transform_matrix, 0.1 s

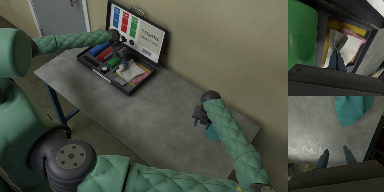R 709 -368 183, 1 0 -100, 34 -94 0, 46. L 862 279 48, 0 -47 -88, 1 -88 47, 2. Base. Camera -34 -569 1317, 49 37 -79, 64 -77 3
right matrix: 0.940 0.342 0.005 0.709 0.342 -0.940 0.002 -0.368 0.006 0.000 -1.000 0.183; gripper: 0.046
left matrix: 1.000 0.006 0.001 0.862 0.006 -0.882 -0.471 0.279 -0.002 0.471 -0.882 0.048; gripper: 0.002
base: 0.000 0.000 0.000

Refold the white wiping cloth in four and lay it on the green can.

left matrix: 1.000 0.006 0.002 0.862 0.006 -0.882 -0.472 0.279 -0.001 0.472 -0.882 0.047; gripper: 0.018
